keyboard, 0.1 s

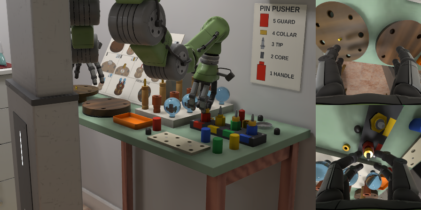R 143 376 1425, -14 99 7, -46 0 -89, 27, tips 18 -22 147, 18 22 146, -18 21 146, -18 -21 146. L -283 339 1710, 0 100 0, 77 0 -64, 126, tips 18 74 147, 18 -74 147, -18 -74 147, -18 74 147. Base. Camera 448, 0 25 97, 100 0 0

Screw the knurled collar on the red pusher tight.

R> a1 s3 q12
